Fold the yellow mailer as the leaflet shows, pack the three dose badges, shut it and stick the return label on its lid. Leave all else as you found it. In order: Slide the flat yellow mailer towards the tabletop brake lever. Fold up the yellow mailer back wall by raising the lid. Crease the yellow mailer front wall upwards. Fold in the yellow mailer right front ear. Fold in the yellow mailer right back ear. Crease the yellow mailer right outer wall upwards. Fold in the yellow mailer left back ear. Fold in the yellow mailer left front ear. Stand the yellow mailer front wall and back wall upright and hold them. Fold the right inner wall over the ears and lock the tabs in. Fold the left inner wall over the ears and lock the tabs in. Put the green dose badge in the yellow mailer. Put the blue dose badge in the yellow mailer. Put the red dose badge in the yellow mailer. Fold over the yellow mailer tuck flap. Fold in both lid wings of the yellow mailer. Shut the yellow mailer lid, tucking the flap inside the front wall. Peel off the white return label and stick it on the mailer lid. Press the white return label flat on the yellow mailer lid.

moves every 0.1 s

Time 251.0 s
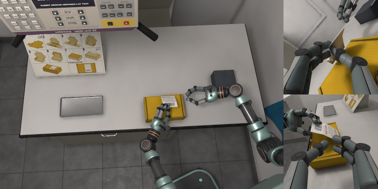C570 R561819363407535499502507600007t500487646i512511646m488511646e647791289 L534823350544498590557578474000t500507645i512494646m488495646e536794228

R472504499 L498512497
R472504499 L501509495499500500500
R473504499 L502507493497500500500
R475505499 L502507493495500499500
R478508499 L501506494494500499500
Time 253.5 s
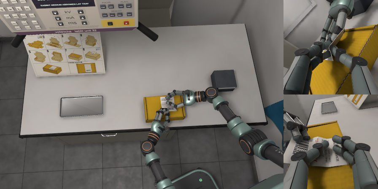C570 R538835362407535499502507600007t500487646i512511646m488511646e625784296 L534831346544515588559570459000t500507645i512494646m488495646e537795225

R500506499 L500499501499500500500
R501505498
hold
Rm500502502 L500500500
hold
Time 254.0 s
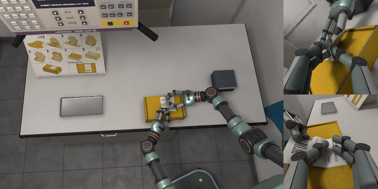C570 R538835363406535500502506600006t500487646i512511646m488510646e625783297 L534831346544515588559570458000t500506645i512494646m488494646e537795226

hold
hold
Rm500503502
L500500501
Rm500504502
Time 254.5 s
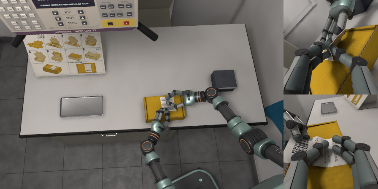C570 R538835363406535500502506600006t500488646i512511646m488510646e625783297 L534831346544515588558570458000t500506645i512494646m488494646e537795226

hold
L500500500
Rm500504502
Rm500505502 Lt500498499i500501500m500502499
Lt500499500m500501500
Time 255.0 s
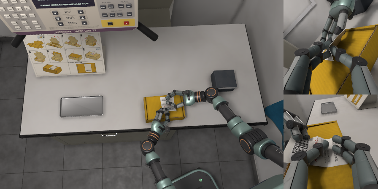C570 R538835363406535500502506600006t500488646i512511646m488510646e625783297 L534831346544515588559570458000t500506645i512494646m488494646e537795226

Lt500501500i500499500m500499500
Lt500502500i500498500m500498500
Rm500506502 Lt500504500i500496500m500496500
Lt500505500i500495500m500495500
Lt500512500i500491500m500490500
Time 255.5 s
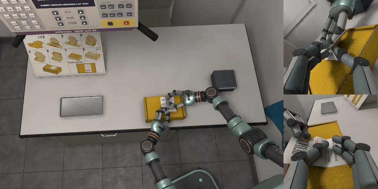C570 R538835363406535500502506600006t500488646i512511646m488510646e625783297 L534832347544516588559570458004t500510645i512489646m488490646e537795226

Lt500513500i500492500
Lt500512501
Rm500507503 Lt500508501
hold
Li500499500
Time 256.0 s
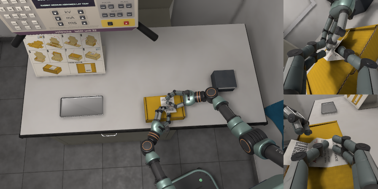C570 R538835362406535500502506600006t500488646i512511646m488510646e625783297 L534831347544515588558570458024t500524645i512482646m488483646e537795226

Lt500501500m500499500
Lt500500501
Rm500508503 Lt500499500
L499500499t500498500
L496499498t500497500
L493499496t500497500
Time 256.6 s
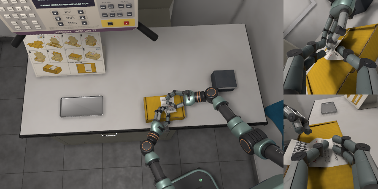C570 R538835362406535499502506600006t500488646i512511646m488511646e625783297 L533831346544515588559570458022t500521646i512482646m488482646e536795226

L492498495t500497500
L492498494
Rm500508503 L492498493
L493498493
Rm500509503 L494499492
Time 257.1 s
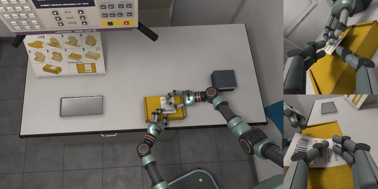C570 R538835362406535500502506600006t500488646i512511646m488511646e625783297 L529831343544516588559570458020t500519645i512482646m488482646e534796223

L495499492
hold
hold
hold
L499499496
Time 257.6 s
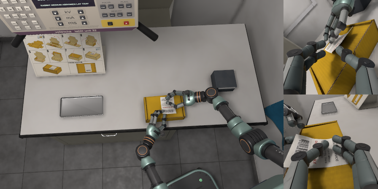C570 R538835362406535499502506600006t500488646i512511646m488511646e625783297 L528830341544515588559570458020t500519645i512482646m488482646e533796221

L498498491
L497498488
L495497486
L491494484
Rm500509504 L487492481
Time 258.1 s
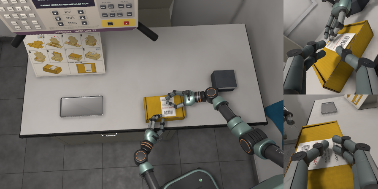C570 R538835362406535499502506600006t500488646i512511646m488511646e625783297 L525828333544516588558570458020t500519645i512482646m488482646e533797214

L480491482
L473490484
L466489488
L462489491
L460489492
